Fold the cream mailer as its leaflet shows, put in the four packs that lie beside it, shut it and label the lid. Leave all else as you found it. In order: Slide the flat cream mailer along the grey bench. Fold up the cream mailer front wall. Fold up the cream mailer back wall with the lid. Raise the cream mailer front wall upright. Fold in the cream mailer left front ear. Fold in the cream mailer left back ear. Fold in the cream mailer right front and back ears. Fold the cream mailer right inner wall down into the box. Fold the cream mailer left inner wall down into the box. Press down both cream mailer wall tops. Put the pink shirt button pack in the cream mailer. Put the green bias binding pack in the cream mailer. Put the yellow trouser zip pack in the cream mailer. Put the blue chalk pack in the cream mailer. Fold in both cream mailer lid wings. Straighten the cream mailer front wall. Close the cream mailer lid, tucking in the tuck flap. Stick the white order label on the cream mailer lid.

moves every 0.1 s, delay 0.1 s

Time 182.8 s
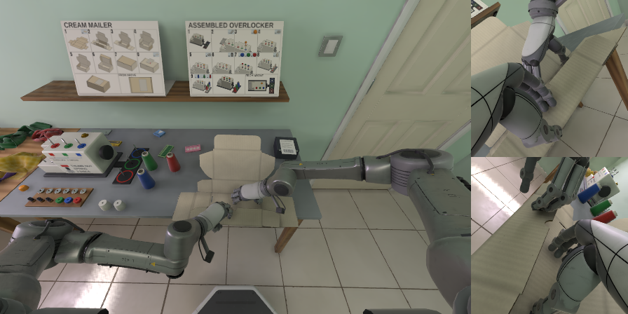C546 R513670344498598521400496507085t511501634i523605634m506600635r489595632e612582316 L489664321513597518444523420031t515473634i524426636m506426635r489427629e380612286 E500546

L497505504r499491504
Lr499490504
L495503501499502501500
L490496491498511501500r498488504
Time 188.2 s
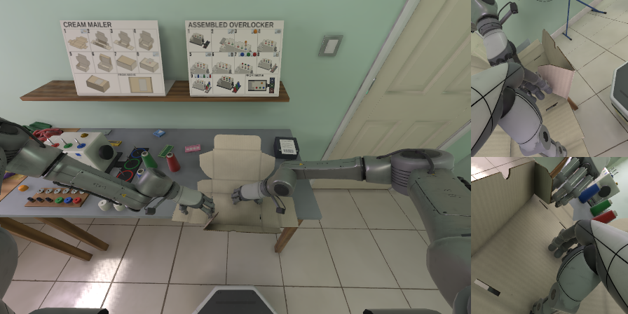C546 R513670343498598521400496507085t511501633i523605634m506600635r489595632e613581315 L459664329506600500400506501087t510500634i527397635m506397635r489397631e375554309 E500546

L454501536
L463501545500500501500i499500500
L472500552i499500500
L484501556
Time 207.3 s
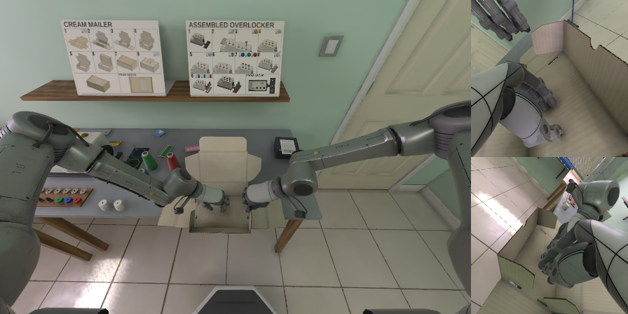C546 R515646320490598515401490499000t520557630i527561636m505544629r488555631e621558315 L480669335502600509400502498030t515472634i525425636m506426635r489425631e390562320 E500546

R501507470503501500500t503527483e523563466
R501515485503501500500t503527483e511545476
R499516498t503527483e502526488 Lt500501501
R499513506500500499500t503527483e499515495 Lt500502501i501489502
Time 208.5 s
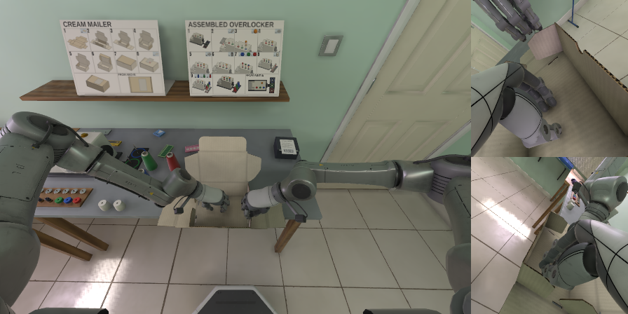C546 R517649319488599507401488502000t519551631i526563636m505558634r488568633e626577305 L480669335502600509400502498028t515470633i525426635m506426635r489425631e390562320 E500546

R545516470497517519500t495471502i499519500 Lt499508502
R536518480501514515500m501509500 Li501488503
R526518487503511511500e519542416 Lt498509502
R524518489503510510500e509544413
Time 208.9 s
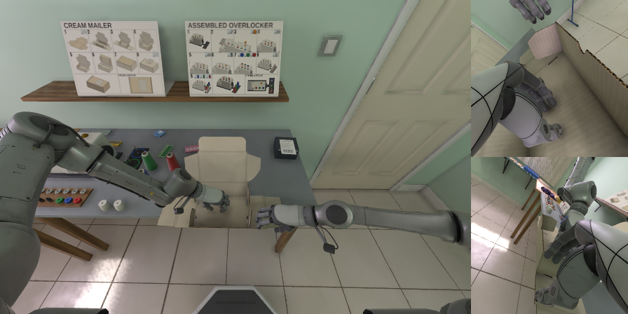C546 R531655309467594508409466523053t513516634i525585636m506585635r488587631e643584275 L479669336501600510400501498029t515471634i525427635m506426635r489425631e389563321 E500546

R523517488503510511500e500542413 Lt499508501i501486502
R518513491503508508500 Lt498509501
R509507496 Lt498510501i501486502
hold
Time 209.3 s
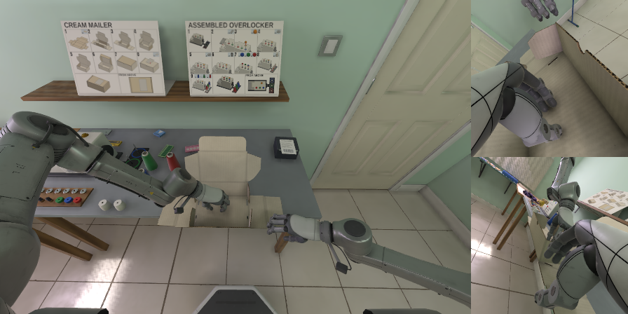C546 R540659306456589516417454531055t513515634i525586636m506586635r488587631e645598244 L479669336501600510400501498029t515472634i524427635m506426635r489425631e389562321 E500546

Lt498510501i501485502
hold
Li502485502
Li502484502
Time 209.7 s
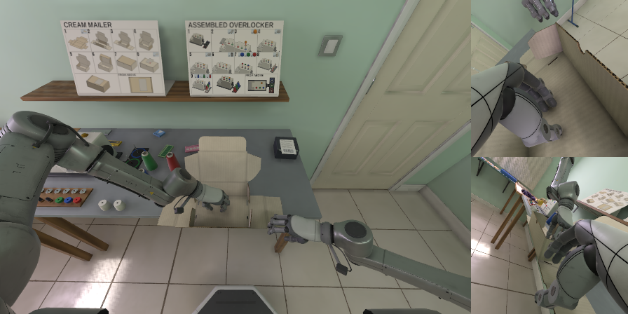C546 R540660306457589516417454531055t513515634i525586636m506586635r488587631e645599241 L479669336501600510400501498029t515472634i524427635m506426635r489425631e390562321 E500546

R498499499 Lt498511501
hold
Lt498511500i502483501
hold
hold
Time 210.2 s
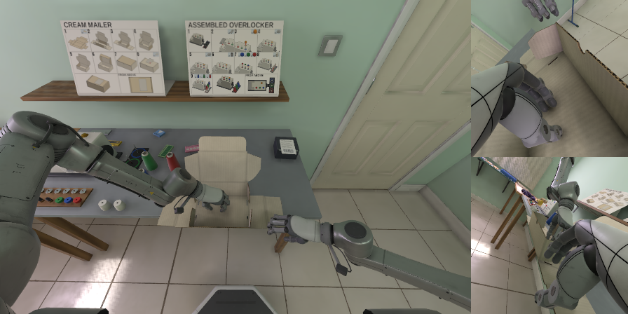C546 R540660305457589516417454531055t513515634i525586636m506586635r488587631e645599241 L479669336501600510400501498031t515473634i525427635m506426635r489425631e390562321 E500546

R503514500504505509500e480533458 Li502483502
R508528500508510518500
R513536496512512522500 Lt498509502
R516540493520508522500 Lt499507502
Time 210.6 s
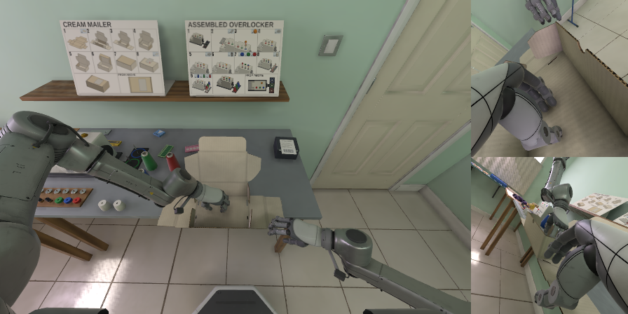C546 R541665306447582523426442534055t513515634i525586636m506586635r488587631e637611225 L479669336501600509400501498033t514475633i525426634m506426635r489425631e390562321 E500546

R517544492526504521500
R515544493525502518500 Li501484503
R511542499520501513500 Lt499506501
R507536508511500506500
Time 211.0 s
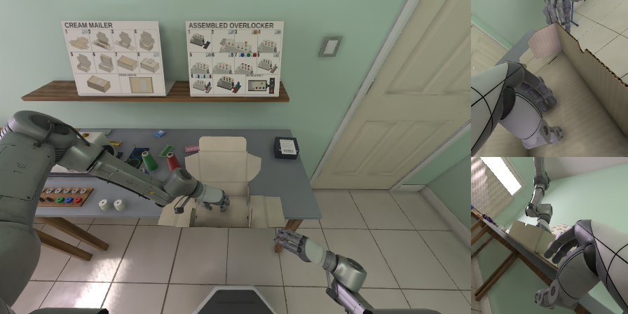C546 R548682304427547551452413512055t513515634i525586636m506586635r488587631e606636211 L479669336501600510400501498034t514475634i525425635m506426635r489425631e390562322 E500546

R503529517503500501500
R501519526 Lt499504501
R500505527
R500484516 Lt499503501
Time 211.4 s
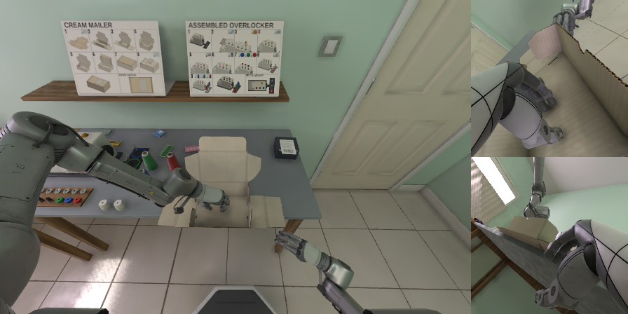C546 R549692312426541553456411506055t513515634i525586636m506586635r488587631e602641224 L479669336501600510400502498034t514476635i525425636m506426635r489425631e390562321 E500546

R501466505499499499500
R502456499498495496500 Lt500503500i502484501
R501452500496491494500
R495451504495490492500 Lt500502500i502485501
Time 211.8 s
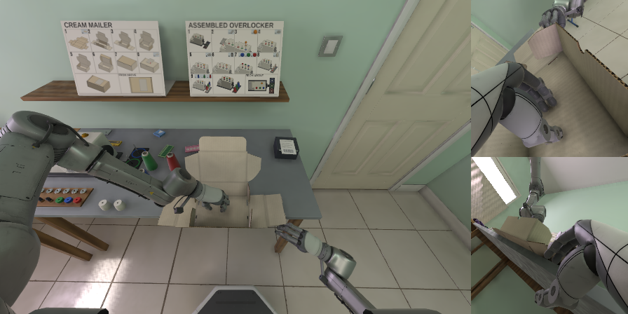C546 R549681314426544550453412506055t513515634i525586636m506586635r488587631e609637220 L479669336501600510400501498033t514475635i525425636m506426635r489425631e390562321 E500546

R486452507494491490500r501500500
R477455510493491488500
R471459513491490486500m500502500 Lt500501500
R466464515488488484500
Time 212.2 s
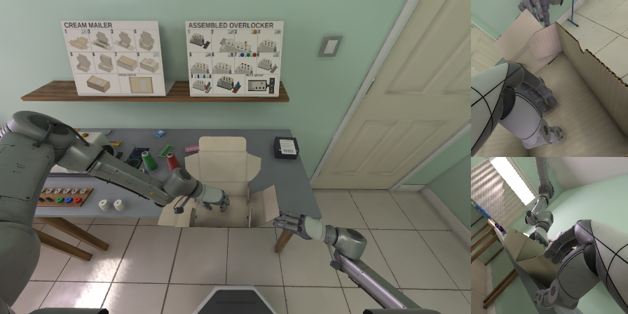C546 R542660317429562533437423507054t513515634i525586636m507585635r489586631e629622231 L479669336501600510400501498034t514475634i525425635m506426635r489425631e390562322 E500546

R464469515487491482500t500499499i500502499m500504500r499502500e529461576 Lt500501500i501486502
R463477513487500484500t500497500i500504500m500506501r499504500 Lt500499500
R463484508490512490500t500498500i500502500r500502500
R465493497495525498500t499496500i500504500m499507500r500504500
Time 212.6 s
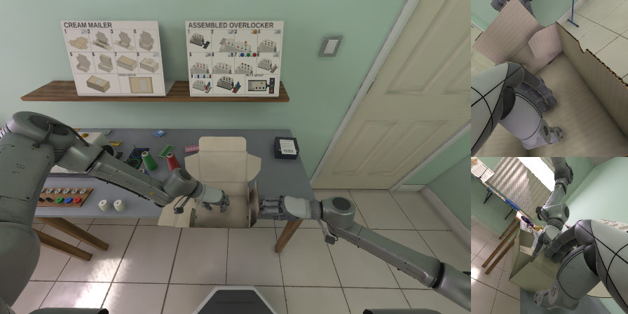C546 R530651321442580516421440513057t513514634i525588635m507588635r488588631e637610253 L479669336501600509400501498034t514475634i525425635m506426635r489425631e390562321 E500546

R468501486501534505500t499494500i500509500m500507500r500507500 Li501487502
R472508478506538511500i500511500m500504500r500506500e471551443 Lt500498500
R473512476510540513500t500499500i500506500m500498500r500501500e441576406
R472514482511542511500t500499500i500505500m500498500r501500500e414577396 Lt500497500
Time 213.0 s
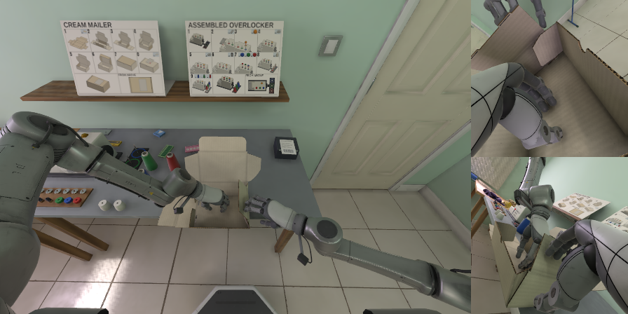C546 R516651317451576543442435549071t512508634i524595636m506596636r489595631e627624238 L479669336501600509400501498034t514475634i525425635m506426635r489425631e389562321 E500546

R473513493508540506500t500501500i501500500r500499500e403561415
R478509510497526498500t500499500i501499500e420540459 Lt501496500
R484507521487511493500t500502500i501500500m500499500r500499500 Li501488502
R490506516487502494500t501511500i500496500m500497499r500496500
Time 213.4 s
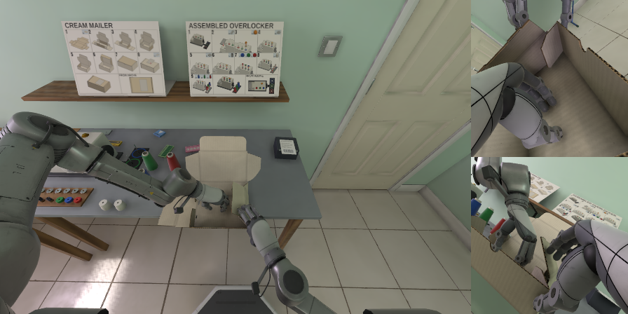C546 R509654317470570565472428564074t511506634i524597635m506594636r489594631e601640218 L479669337501599510400502498033t514474634i525424636m506426635r489425631e390563322 E500546

Rt501516500i500496500
Rt501517500i500495500 Li501490502
R498502502500500499500t501515500m500499500
Rt501513500 Lt501496500
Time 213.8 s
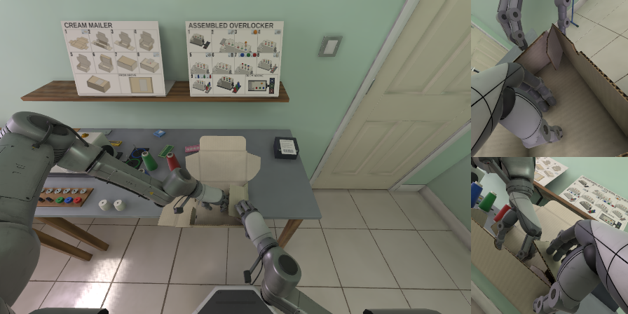C546 R507655320475578557470438572071t511506634i524595635m506591635r489590631e596643223 L479669336501600510400501498033t514475635i525424636m506426635r489425631e390562321 E500546

Rt501512500 Lt501496499
Rt500509500i501499500m500501500 Lt501495499i502490502
Rt500509500
Rt500508500
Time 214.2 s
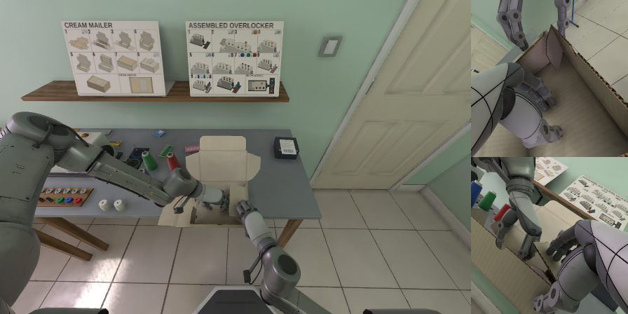C546 R507655320476578557470438572069t511507634i524594635m506590635r489590631e596643223 L479669336502600510400502498031t515472634i525425636m506426635r489425631e390563321 E500546

Rt500506500i501501500 Lt500502501
Rt500505500m500501500
Rt500504500i501502500 Lt499504501
Li501489501
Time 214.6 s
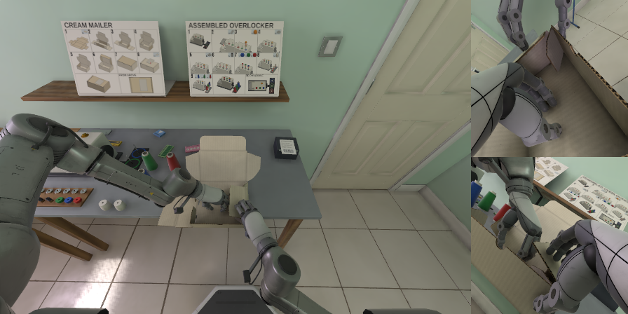C546 R507655320476578557470438572070t511507634i524595635m506591635r489590631e596643223 L480669336502600510400503498028t515470634i525426636m506426635r489425631e389563321 E500546

R498501499498503499500t500504500m500501500 Lt499505500
R499501497495509498500t500502500m500502500r500503500 Lt499506500
R500501496494513498500t500501500i500499500m500503500r500505500
R502502497497513498500i500497500m500501500r500503500 Lt499506501
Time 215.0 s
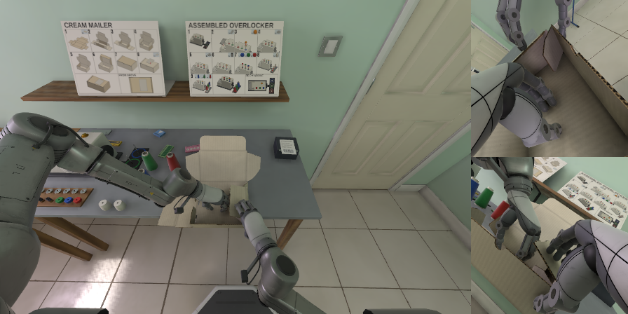C546 R507655319480580557474440576071t512508634i525597635m506593635r489591631e593644221 L480669336502600510400502498029t515471633i525426635m506426635r489425631e390563321 E500546

R502503500500511499500t500499500m500501500r500502500 Lt499507501
R502503502501509499500t500501501i500496501r500499500
R501502503503505500500t501504501i500494501m500496501r500496500
R501503504504502500500t500502500i500497500m500500501 Lt499508502
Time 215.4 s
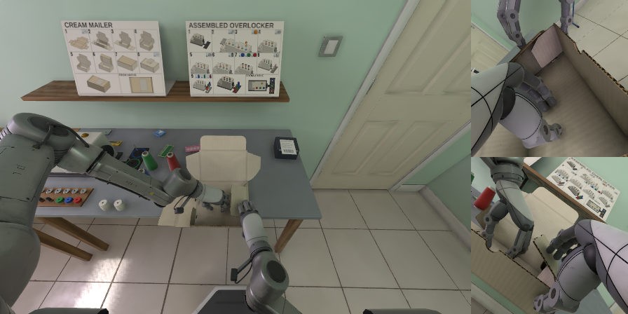C546 R508655319490581558486441580072t512508634i525597635m506594635r489594631e583646215 L480669336502600510400502498030t515471633i525425635m506426635r489425631e390563321 E500546

R500503505505500500500t501515499i499491500m500497500r500496500
R500503505505499500500t500509499i500496500m500500499
R499503505504498501500t500508500i500496501m500498500r500498500 Lt498509502
Rt499505500i501497500m500499500r500498500 Li501489503
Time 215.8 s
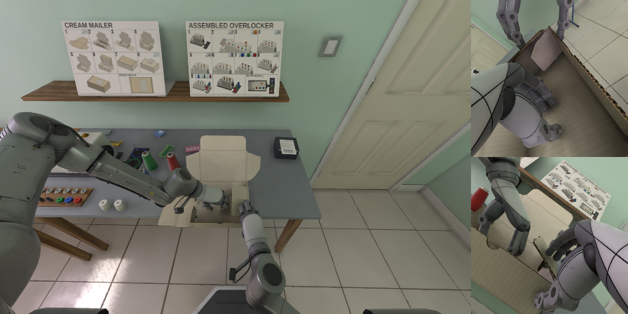C546 R509655321490576564488435575063t512512634i524591635m506592635r489589631e584646215 L480669336501600510400501498030t515471634i525425635m506426635r489425631e390563322 E500546

R499502502t499506500
Rt499507500i501496500m500498500r500497500 Lt498510501
Rt499507500 Li502488502
Rt499507500
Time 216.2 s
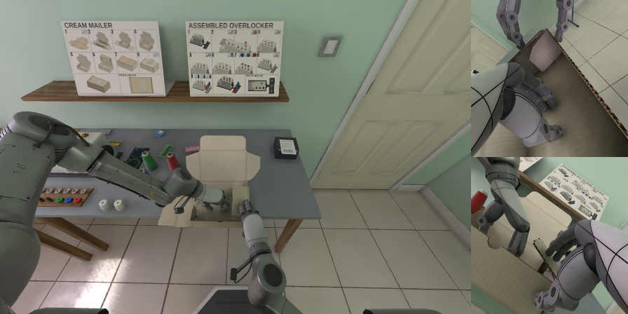C546 R508655321489575565488434574062t512513634i524591635m506591635r489587631e584646215 L480669336501600510400502498031t515473635i524426636m506426635r489425631e390563322 E500546

Rt499507500
Rt499507499 Lt499506500
Rt498506499 Li502488501
Rt498504500i501497500 Lt499505500i502487501
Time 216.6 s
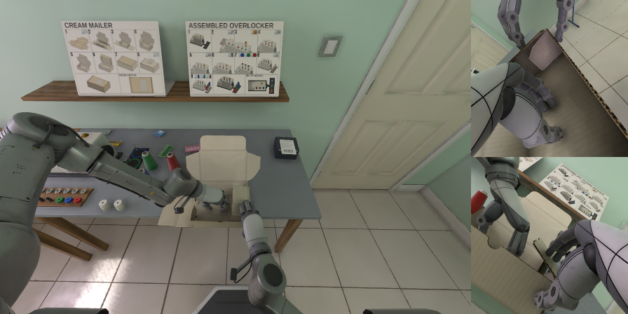C546 R508655321489575565488434575061t512513634i524591635m506589635r489586631e584646215 L480669336502600510400502498033t514475635i525426636m506426635r489425631e390563321 E500546

Rt498503500i501498500 Lt499503500
R497502502499495499500t499502500i501499500
R496502502497489498500t500501500i500501500 Lt500503501
R495502501495484498500t500500499m500501500r500501500 Lt500502501
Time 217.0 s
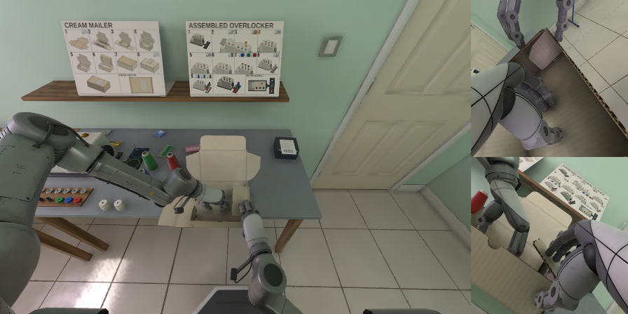C546 R508655321488576564487435574062t512512634i524591635m506589635r489586631e585646216 L480669336501600510400502498034t514476634i525425635m506426635r489425631e390563321 E500546

R494502501494483498500t500499500i501500500m500502500r500502500 Li502489502
R495502501495488498500i501499500m500502500 Lt500501501
R497503501497498499500t500499500i501499500m500502500r500503500
R498503500498503499500m500502500
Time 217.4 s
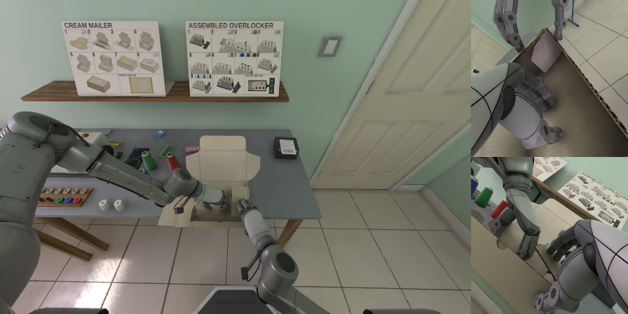C546 R506655321478580556471440575068t512509634i523595635m506591635r489587631e594644224 L479669336501600510400501498034t514476635i525425635m506426635r489425631e390562321 E500546

Ri501499501 Lt500499500i502490502m500501500
L498498500t500498500i500498501r500502500
L496476500t501489498i499505499m500503499
L491457502499500500500t502482496i499513497m500505499
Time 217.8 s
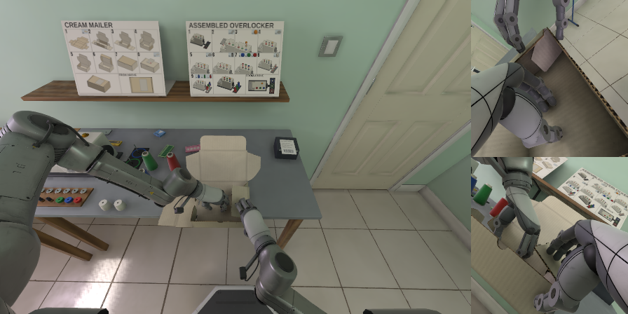C546 R507655320480581556473441576069t512509634i524596636m506593635r489589631e593645222 L479668336501600510400501497034t515474635i525421637m506427635r489426631e389558321 E500546

L482449504495500500500t500499500i500504499m500501500
Ri500497500 L474456509
R499501499500500500500 L470465516499500501500i500496501
L466477523507499501500m500499500
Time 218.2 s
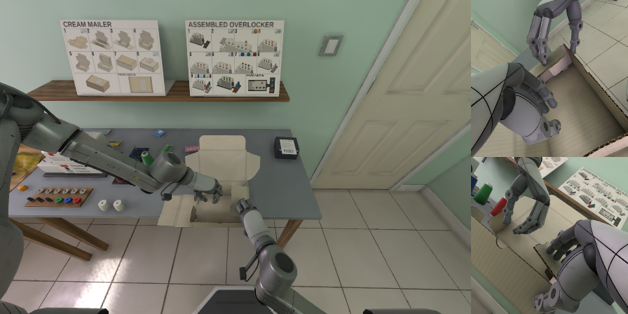C546 R507655320480581556473441576070t512509634i524597636m506593635r489589631e593644222 L472651338501600506400501497023t516467634i525429635m506429635r489427631e386542318 E500546

Ri500496500 L464487530516499500500
R500501499 L471494524516499500500
Ri500496500 L486498511
Ri500496500
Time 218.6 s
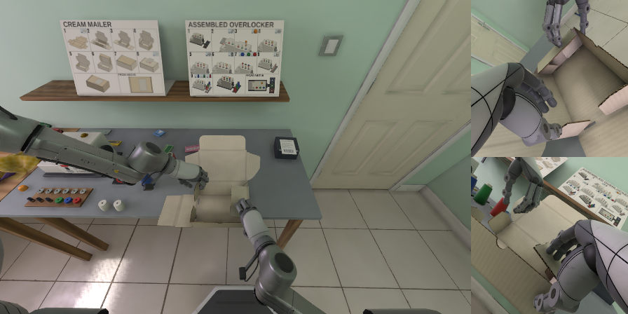C546 R507655320480581556473441576070t512509634i524596636m506593635r489589631e593645222 L458644349501598522400502496027t515471634i525427635m506428635r489427631e375539308 E500546

Ri501496500
Ri501495500 L501499500501500500500
Rt500501501i500495500
L500502499
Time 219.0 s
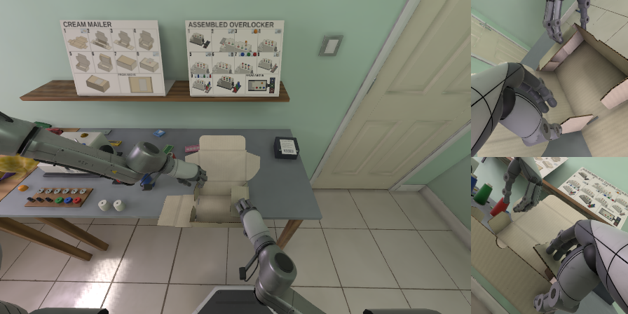C546 R506655320480581556473441576070t512509634i525596635m506593635r489589631e592645222 L458644350501597524400502496027t515471634i525427635m506428635r489427631e374539307 E500546

Ri500495500 L501511499
Ri500495500 L500521499500499500500
Rt500501500i500496500r500503500 L499525500
Rt500505500i500495500m500498500r500499500 L499522499
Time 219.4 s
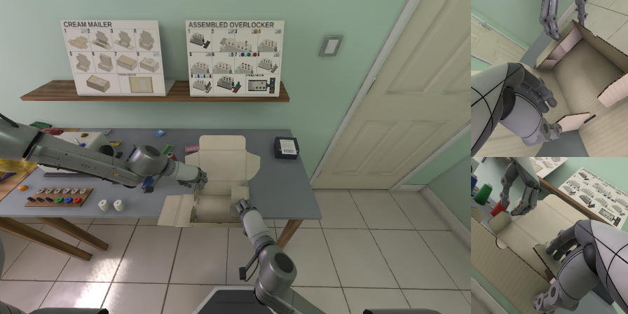C546 R506655320480581556473441576069t512509634i525595635m506593635r489589631e593645222 L457650350500597524400502495027t515471634i525427635m506428635r489427631e374546308 E500546

Rt500507499 L500513499
Rt500506499
Rt500506500m500497500r500498500
Rt500506500i500494500 Lt501497500i500501500m500502500r500502500
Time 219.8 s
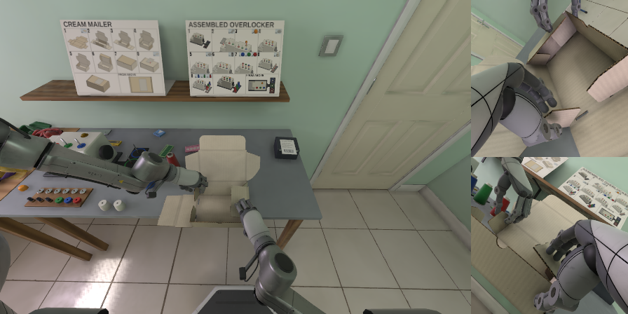C546 R506655320480581556473441576067t512511634i525595635m506592635r489589631e593645222 L457655350501597524400502495027t515471634i525427635m506428635r489427631e374550308 E500546

Rt500504500 Lt501494500i500504500m500505500r500505500
Rt500503500i500496500m500498500
Rt500502500 Lt501495500i500504500m500505500r500505500
Rt500501500i500497500m500499500 Lt501495500i500505500m500505500r500505500
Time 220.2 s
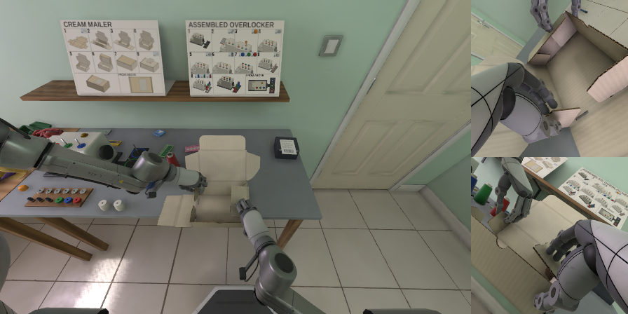C546 R506655320480581556473441576067t512510634i524595635m506592635r489587631e593645222 L457655350501597524400502495017t516465634i525431635m506433635r489432631e374550308 E500546

Lm500505500r500505500
Rt499501500 Lt501496500i500505500m500505500r500505500
Ri500498500 Lt501496500i500505500m500505500r500505500
Rt499500500 Lt501496500i500505500m500505500r500505500
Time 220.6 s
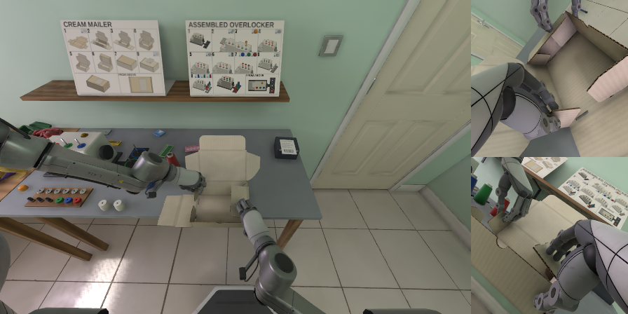C546 R506655320480581556473441576067t512510634i524595635m506592635r489587631e593645222 L457655350501597524400502495006t517460634i525437635m506439635r489439631e374550308 E500546

Lt501496500i500505500m500505500r500505500
Lt500501500i500505500m501500500r500504500
Li500505500r500501500
Lt502482493i499508496m500505497r500503499
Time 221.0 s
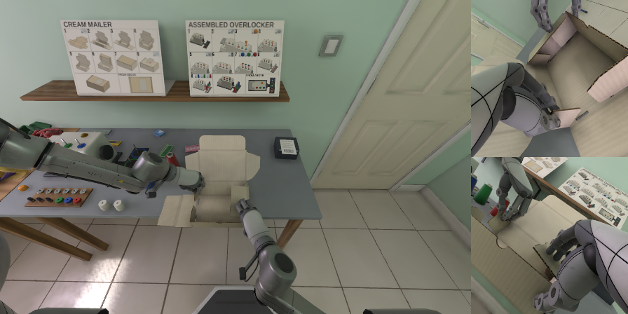C546 R506655320480581556473441576068t512510634i524595635m506592635r489587631e593645222 L457655350501597524400502495002t517460635i525443636m507441636r489442632e374550308 E500546

Lt504468486i497514493m499510496r500505498
Lt504469487i497513493m499509496
Lt503470486i497515492m499510495r500506497
Lt504467483i496518491m499512494
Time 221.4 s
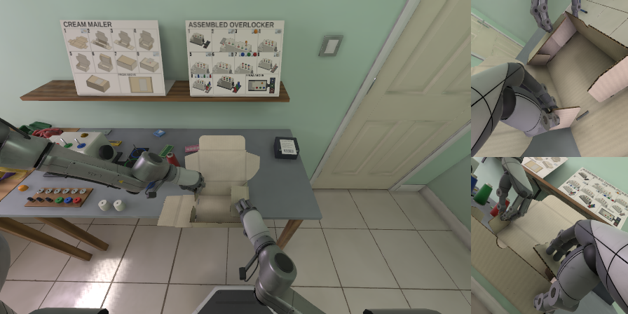C546 R506655320480581556473441576068t512510634i524595635m506592635r489587631e593645222 L457655350501597524400502496000t517456634i525443635m507442635r488444631e374550308 E500546

Lt504464480i495520489m499513493
Lt505462479
Lt505462479
Lt504463479i494520489
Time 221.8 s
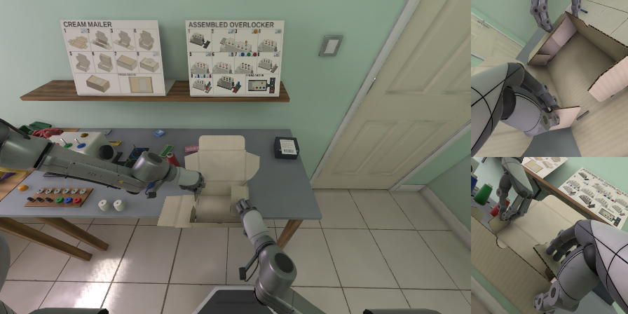C546 R506655320480581556473441576068t512510634i524595635m506592635r489587631e593645222 L457655350501597524400502496000t518456634i526444635m508442635r488444631e374550308 E500546

L501499500t504463479m498513493
Lt504463479i495521489
Lt504463480
Lt504464480
